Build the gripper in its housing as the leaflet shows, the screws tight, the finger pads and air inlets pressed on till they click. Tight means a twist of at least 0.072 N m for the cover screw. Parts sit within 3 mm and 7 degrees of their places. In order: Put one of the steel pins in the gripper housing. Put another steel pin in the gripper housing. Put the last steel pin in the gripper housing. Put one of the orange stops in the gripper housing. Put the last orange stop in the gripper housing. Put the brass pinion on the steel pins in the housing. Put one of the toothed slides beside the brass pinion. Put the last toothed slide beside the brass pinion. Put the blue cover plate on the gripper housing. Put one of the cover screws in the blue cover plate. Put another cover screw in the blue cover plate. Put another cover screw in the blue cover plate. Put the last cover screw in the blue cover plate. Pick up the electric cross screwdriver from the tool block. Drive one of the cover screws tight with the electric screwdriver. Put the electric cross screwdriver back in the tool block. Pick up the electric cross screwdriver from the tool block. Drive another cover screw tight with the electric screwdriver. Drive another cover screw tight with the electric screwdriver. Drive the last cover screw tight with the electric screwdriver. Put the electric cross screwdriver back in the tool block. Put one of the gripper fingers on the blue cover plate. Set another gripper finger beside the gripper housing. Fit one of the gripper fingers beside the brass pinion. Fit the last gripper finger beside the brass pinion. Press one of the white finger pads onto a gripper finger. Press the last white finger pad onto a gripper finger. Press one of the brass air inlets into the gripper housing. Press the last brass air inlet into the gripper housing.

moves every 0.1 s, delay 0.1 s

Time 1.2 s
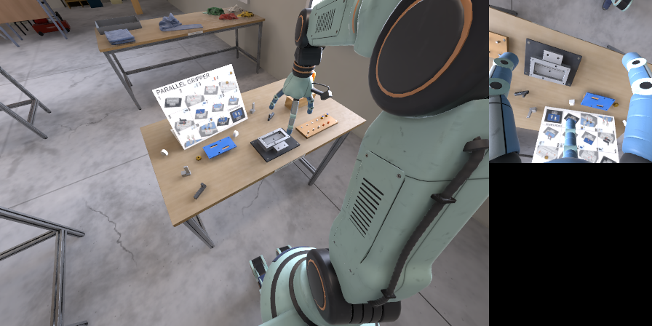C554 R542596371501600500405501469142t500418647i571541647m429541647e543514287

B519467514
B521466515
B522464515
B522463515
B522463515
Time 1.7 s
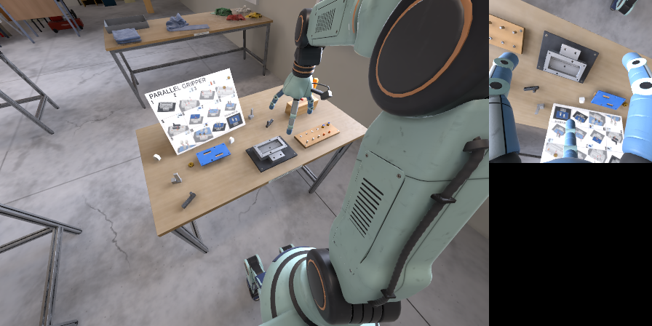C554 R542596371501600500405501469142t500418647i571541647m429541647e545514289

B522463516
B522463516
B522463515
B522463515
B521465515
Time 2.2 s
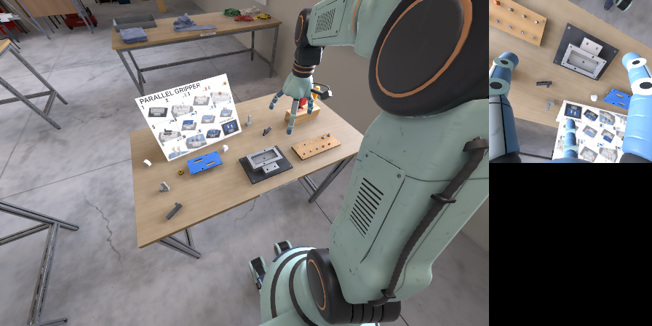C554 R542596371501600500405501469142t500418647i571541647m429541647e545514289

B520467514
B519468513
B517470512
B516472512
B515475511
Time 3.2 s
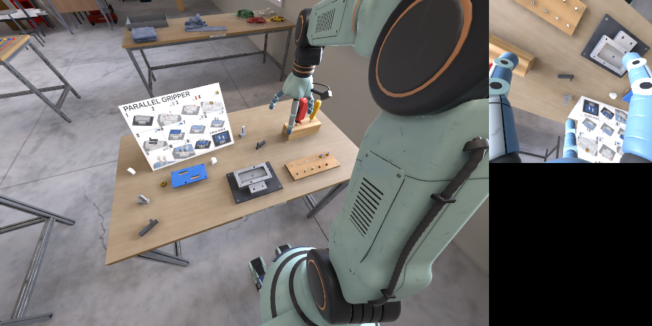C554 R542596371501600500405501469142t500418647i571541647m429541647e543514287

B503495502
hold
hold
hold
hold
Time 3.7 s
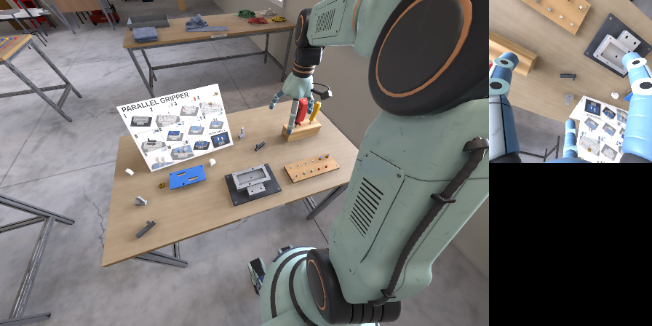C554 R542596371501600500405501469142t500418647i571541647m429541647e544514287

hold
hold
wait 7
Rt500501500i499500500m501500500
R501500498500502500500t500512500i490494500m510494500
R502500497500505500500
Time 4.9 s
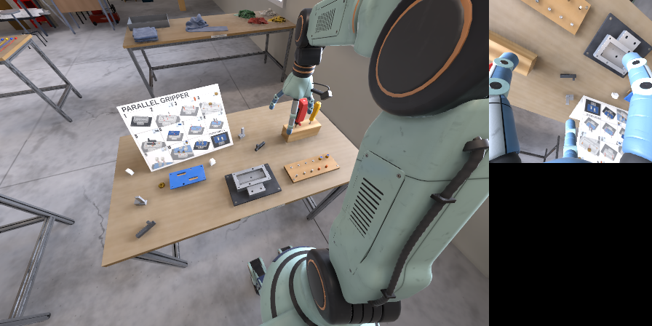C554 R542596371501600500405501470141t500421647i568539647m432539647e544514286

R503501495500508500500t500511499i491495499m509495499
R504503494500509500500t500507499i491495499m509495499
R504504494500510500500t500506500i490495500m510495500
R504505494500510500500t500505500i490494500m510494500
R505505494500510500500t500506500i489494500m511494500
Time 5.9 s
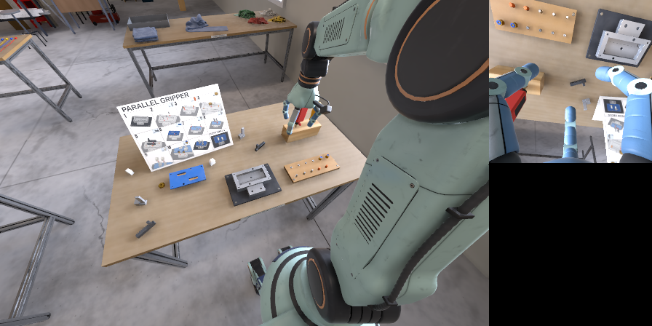C554 R546601365500600500400500504079t500446646i538522645m462522645e544512282

R504506494500510500500t500510500i489494489m511494489
R504506494500510500500t500512494i490494492m510494492
R504507494500510500500t500512490i490494496m510494496
R504507494500510500500t500512487i492495499m508495499
R504508494500510500500t500511491i495497500m505497500
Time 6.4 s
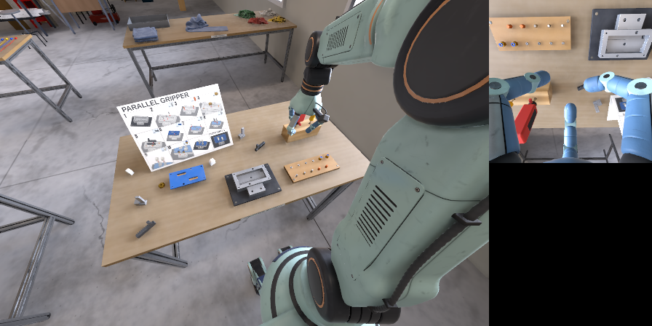C554 R549605361500600500403500525040t500465637i522512633m478512633e545511280

R504508494500510500500t500509495i496497500m504497500
R504508494500510500500t500507499i496498500m504498500
R504507494500510500500t500505500
R505508493500510500500t500505500
R505508494500510500500t500503499
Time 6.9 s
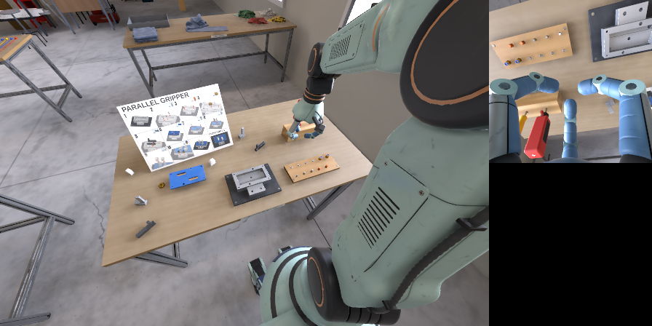C554 R551609358500600500409500542026t500475633i517510633m483510633e545511279

R504509494500510500500t500506497i493496495m507496495
R504509494500510500500t500504500i499500500m501500500
R504509493500510500500t500505498i493496496m507496496
R504509493500510500500t500501501i503501502m497502502
R504510494500510500500t500500501
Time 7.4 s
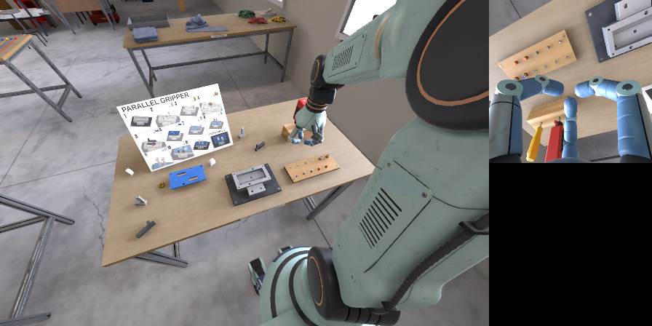C554 R553614354500600500419500558014t500482631i512507630m488507630e545510278

R504510494500511500500
R504511494500510500500m498501501
R504511494500510500500
R505511494500510500500
R505512494500510500500
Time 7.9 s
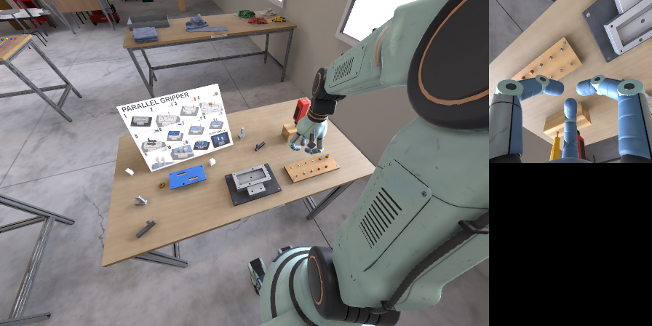C554 R555620351500600500432500574020t500482632i515508632m485509632e546510278

R504513493500510500500
R504513493500510500500
R504513494499510500500
R504515494500510500500
R504517494500510500500
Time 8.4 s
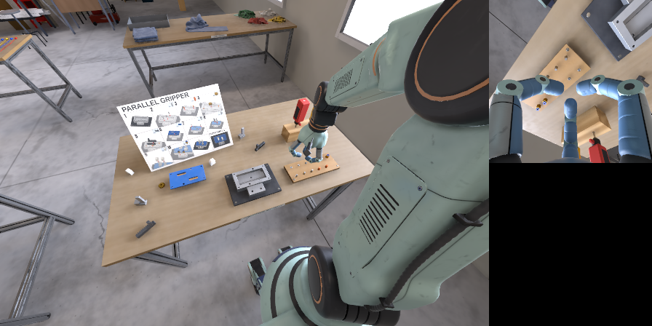C554 R558627347500600500448500585020t500482632i516509632m485509632e546511280

R504518494500510499500
R504521494500510499500
R504524494500509500500
R503527495500508500500
R503528496500506500500
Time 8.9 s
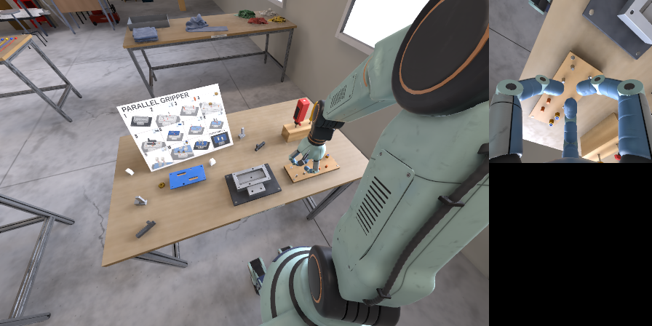C554 R560639344500600500464500593020t500482632i516508632m485509632e548513285

R502524497500503500500
R501517499
R500509500
hold
hold
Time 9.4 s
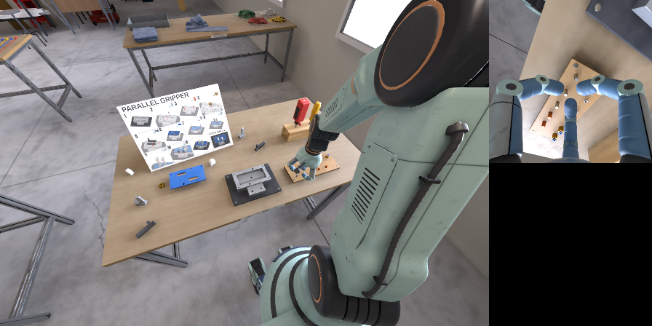C554 R560648343500600500468500595020t500482632i516508632m485509632e549516293

hold
R498500503
R497502506
R497507506
R498511505
R499512502
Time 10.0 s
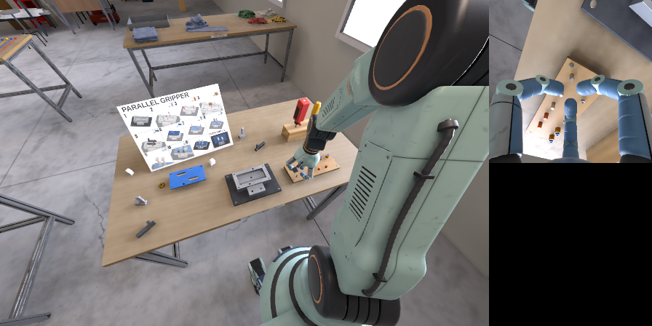C554 R559651345500600499468501595020t500482632i516508632m485509632e549518296

R500510500501500500500
R500505500
hold
hold
R500506500
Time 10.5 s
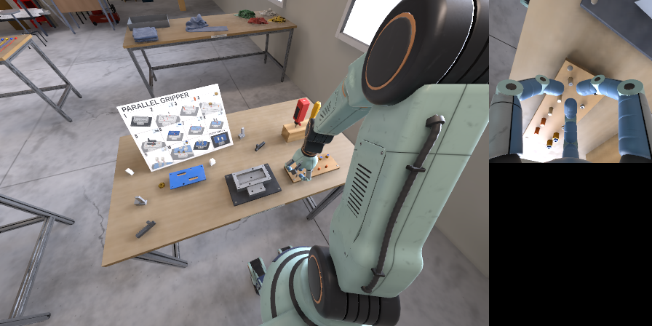C554 R559654346500600500468500595020t500482632i516508632m485509632e549519298

R500513500
R500515501
R500513501
hold
R500502499
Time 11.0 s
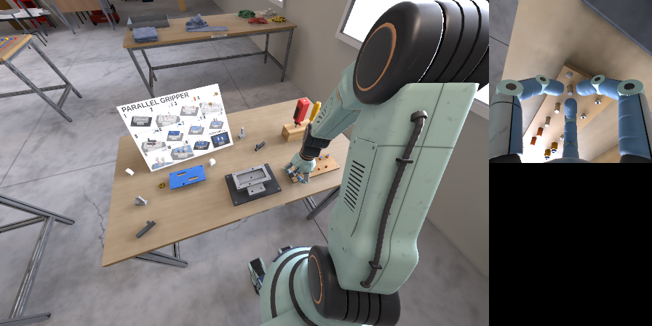C554 R559660346500600500468500595020t500482632i516508632m485509632e550522302

R500500499500501500500
R500500500
hold
Rt500505500i496498500m504498500
hold
Rt500505500i496498500m504497500
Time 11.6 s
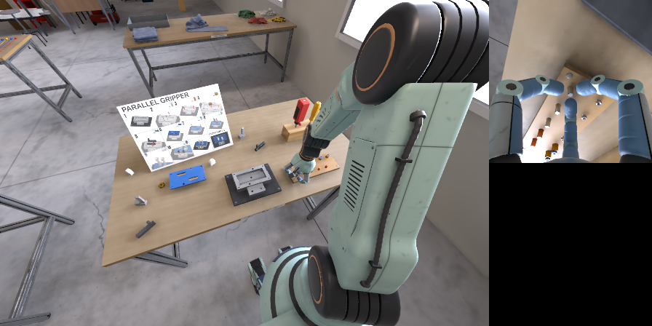C554 R559660346500600500469500595016t500484633i514508632m486508632e550522303

Rt500504500i496498500m504497500
Rt500504500i496498500m504497500
Rt500504500i496498500m504498500
Rt500504500i496498500m504498500
Rt500501499i498499498m502499498
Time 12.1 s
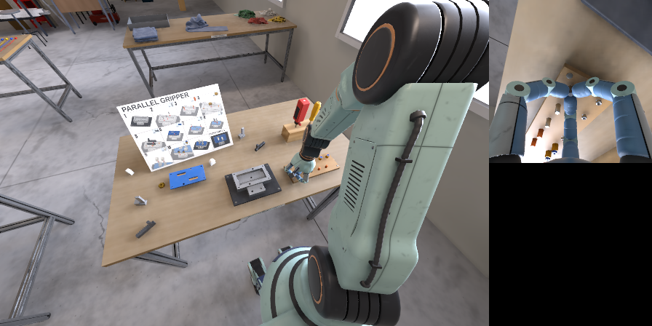C554 R559660346500600500469500595005t500490633i510505633m491505633e550522303

Rt500502497i496497496m504497496
Rt500503496i494496494m506496494
R500500500i494497496
R500495500m505497497
R500490500t500503498i495498497
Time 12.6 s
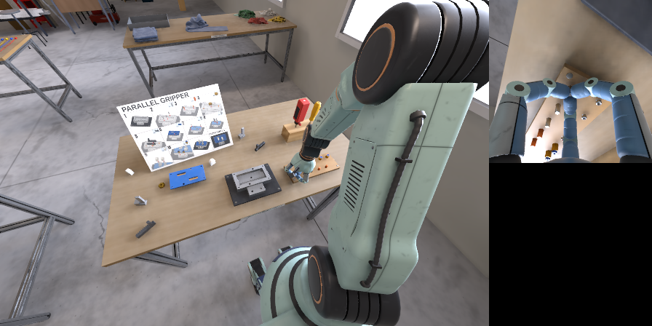C554 R559660346500600500469500595003t500490631i508505632m492504632e550522302

R498486500
R494484500
R481482499
R467483498i495497497
R456486497499499500500
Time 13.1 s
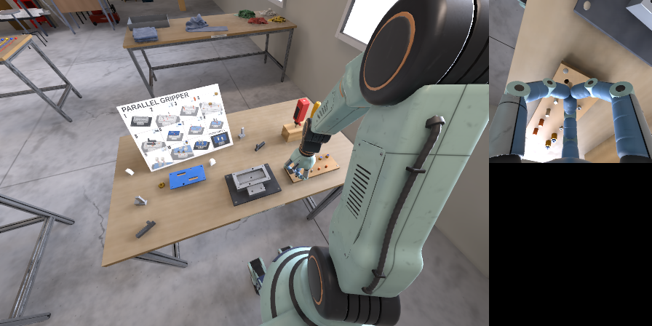C554 R555652346500600500469500595003t500490631i508505632m492504632e547518296

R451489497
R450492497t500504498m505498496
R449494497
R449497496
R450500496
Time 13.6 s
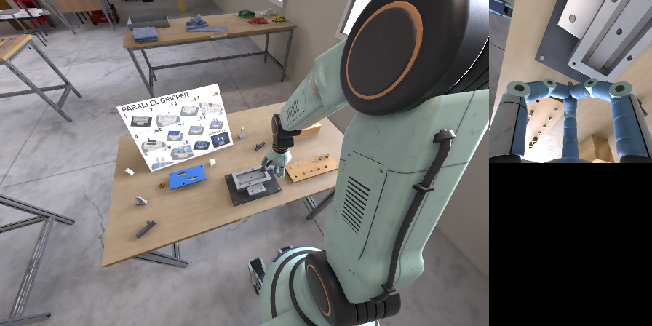C554 R526646344501600500468501595002t500491632i508505632m492504632e536516291

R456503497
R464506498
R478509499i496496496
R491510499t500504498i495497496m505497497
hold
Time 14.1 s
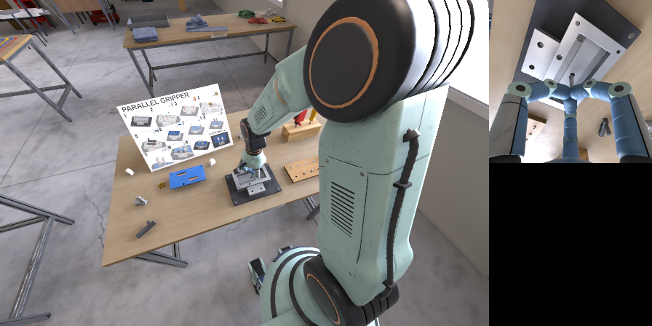C554 R508649343501600500468501595000t500492631i507504631m494504630e530519293

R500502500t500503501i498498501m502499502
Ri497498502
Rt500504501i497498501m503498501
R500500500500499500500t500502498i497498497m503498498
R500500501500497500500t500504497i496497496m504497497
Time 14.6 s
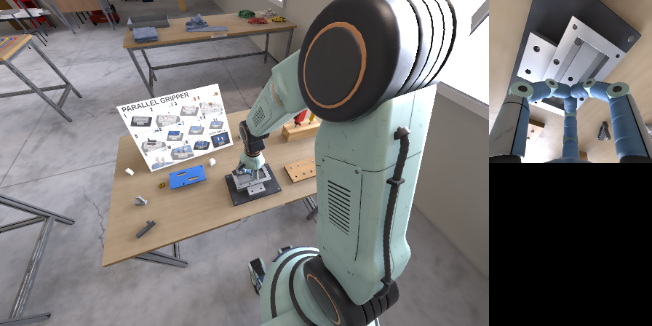C554 R507650343500600500468500595000t500492634i507504634m493504633e529519294

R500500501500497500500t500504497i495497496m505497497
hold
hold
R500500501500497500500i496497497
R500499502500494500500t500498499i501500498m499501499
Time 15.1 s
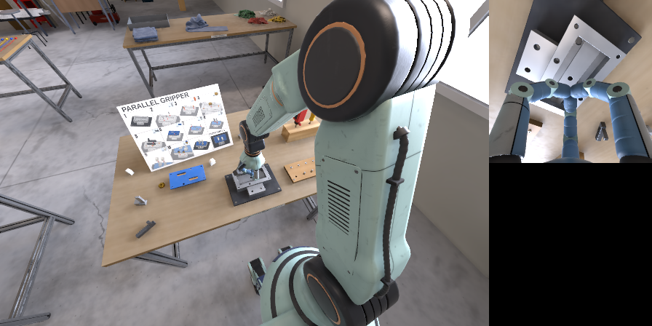C554 R507650343500600500465500594000t500492634i507504634m494503633e529519294

R500499503500490500500t500488501i510505499m490506500
R500499504500487500500t500483500i514508499m485509499
R500499504500484500500t500485500i513508500m486508500
R501498505500483500500t500492499
R501498505500482500500
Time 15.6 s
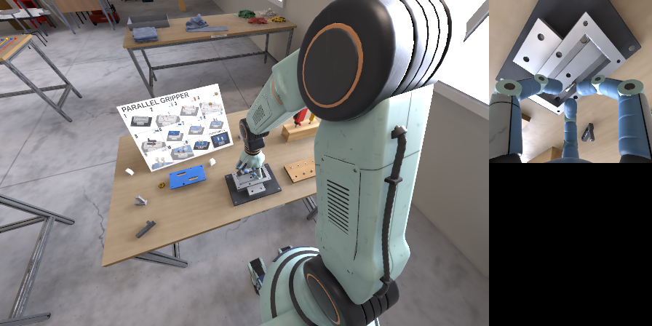C554 R507650345500600499446501584026t500477634i518510632m482510632e529520295

R500498505500482500500
R500499505501483500500
R501499505501483500500
R501498505500482500500
R500498505500482500500
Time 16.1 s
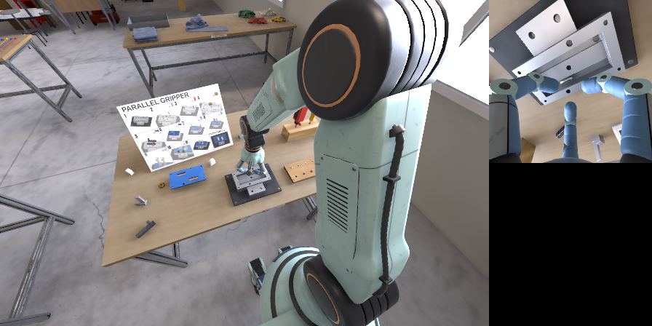C554 R508649348500600500421500562034t500475633i521512633m478513633e530520296

R500499505500482500500
R501499505500483500500
R501498505500484500500
R500498504500485500500
R500499502500489500500
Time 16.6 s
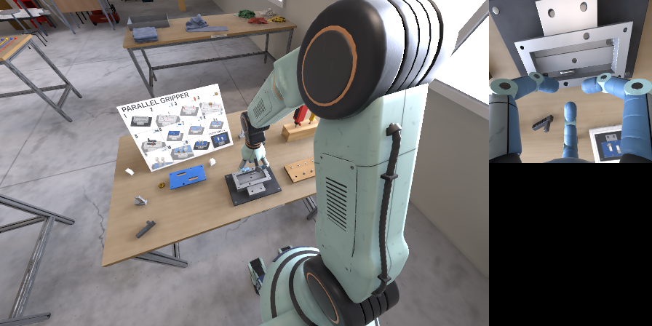C554 R508648351500600500405500532034t500475633i521512633m478513633e530521297

R500500502501493500500
R500500501501496500500
hold
hold
Ri501500500
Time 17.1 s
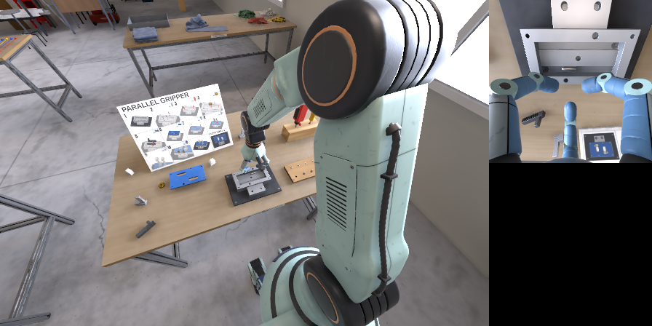C554 R508648351500600501402500520034t500475633i521512633m478513633e530521297

Rt500494506i506503506m494503506
Rt500478513i521512514m479512514
Rt500462515i534520515m466520515
Rt500454508i539523508m461523508
Rt500465501i531518501m469518501
Rt500479498i519511498
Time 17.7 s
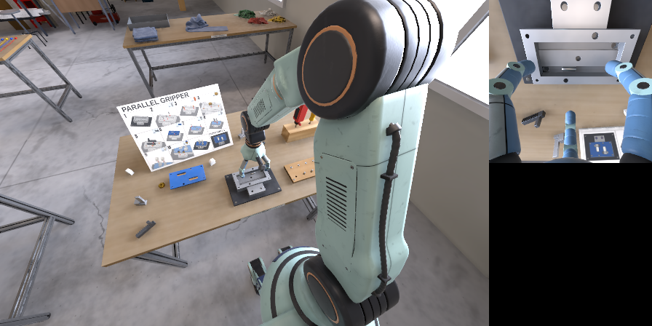C554 R508648351500600501402500520119t500432649i558534649m442534649e530521297

Ri508505498
Rt500497499
Rt500505500i497498500
Rt500516503i487492503
Rt500538507i473484506
Rt500538505i473485505
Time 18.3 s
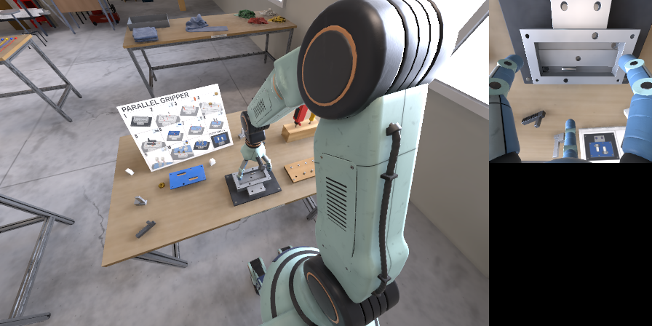C554 R508648351500600501402500520127t500434651i559534650m429541647e530521297

Rt500530502i473485502
Rt500516498i477487498
Rt500510497i482489497
Rt500509496i487492496
Rt500509495i492495496
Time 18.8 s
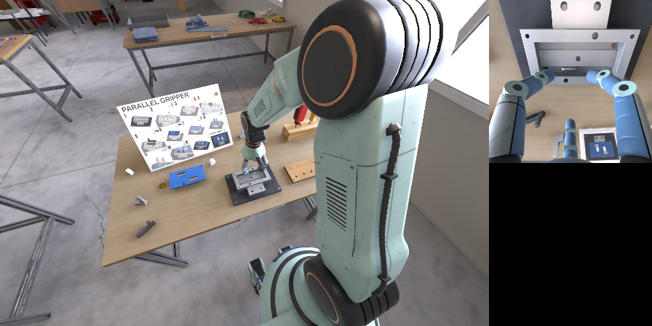C554 R508648351500600501402500520081t500468651i527516650m429541647e530521297

hold
hold
hold
hold
R501505500499500499500
R501510500
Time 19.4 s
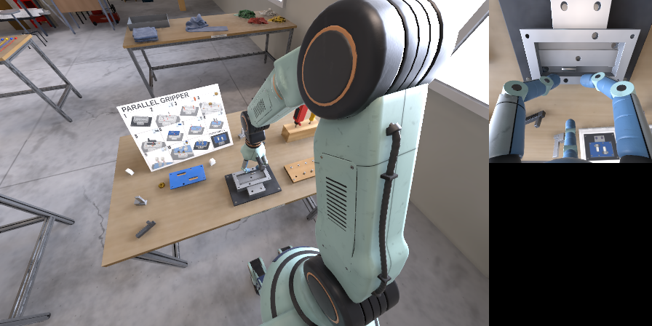C554 R508648351501600500402501520071t500475647i521512646m429541647e529521298

R501513500
R501512500
R501510500
R500508500
R500506500
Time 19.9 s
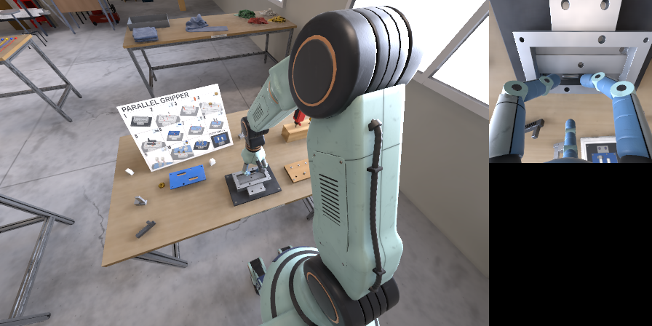C554 R509654351501600500402501520071t500475647i521512646m429541647e528523301

R500505500
hold
hold
Rt500503501i497499501
hold
hold
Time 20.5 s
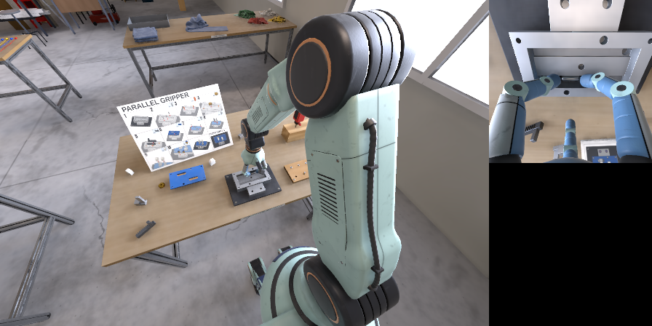C554 R509655351501600500402501520070t500476647i520512647m429541647e528524302

Ri499499500
hold
Rt500501500
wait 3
Rt500496501i502501500
Rt500495501i503501500
Rt500496500
Rt500496499
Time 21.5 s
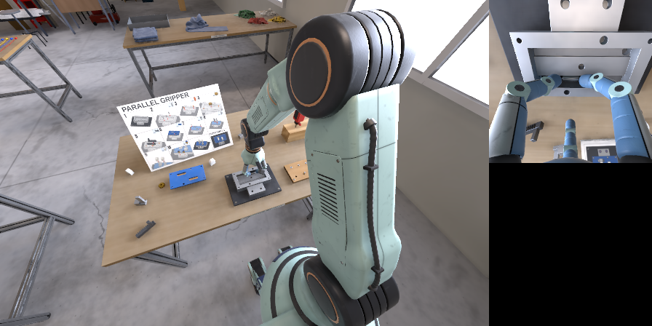C554 R509655351501600500402501520069t500477647i520511647m429541647e528524302

Ri502501500
Rt500496500
Rt500496501i503501500
Rt500497502
Rt500500502i503501500
Rt500503501i503501500
Rt500503501i501500500
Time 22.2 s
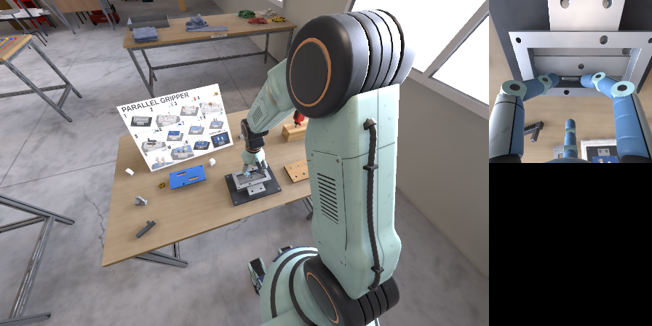C554 R509655351501600500402501520073t500473647i522513646m429541647e528524302

Ri499500501
Ri498499500
hold
R499501500t500500499
Rt500499498
Rt500496499
Rt500496499
Rt500499500
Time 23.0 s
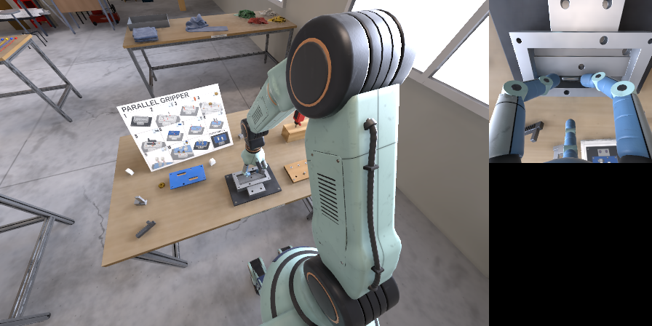C554 R509655351501600500402501520072t500474647i522512646m429541647e528524302

Rt500505501
Rt500504502i497499501
Rt500504501
Rt500505501i497498501
Rt500506500i496498500
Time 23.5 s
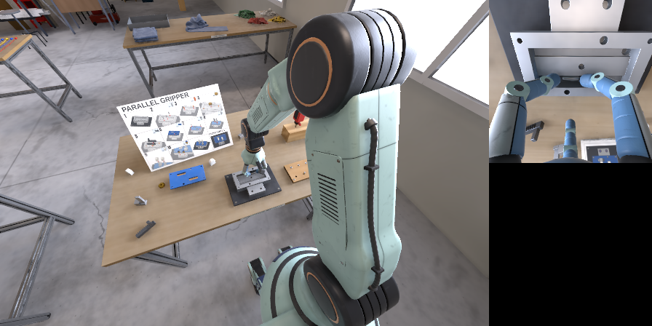C554 R509655351501600500402501520070t500475648i520512647m429541647e528524302

Rt500507499i496497499
Rt500510497
Rt500511495
Rt500509495i497499499
Rt500506496i496498499
